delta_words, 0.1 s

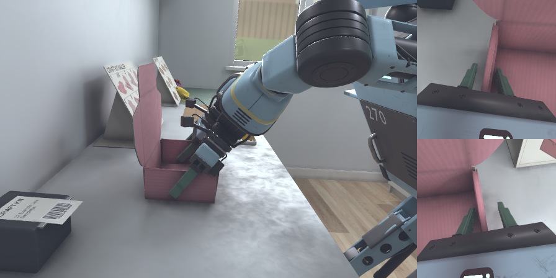R -57 308 941, -61 77 19, 1 -24 97, 49. L -51 312 681, -60 77 -19, 2 25 97, 40. Base. Camera 343, 2 27 96, 100 -6 0

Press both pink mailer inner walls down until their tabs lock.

R left 1 down 18 away 2 tipaway 0 L left 2 down 7 near 3 tipleft 1
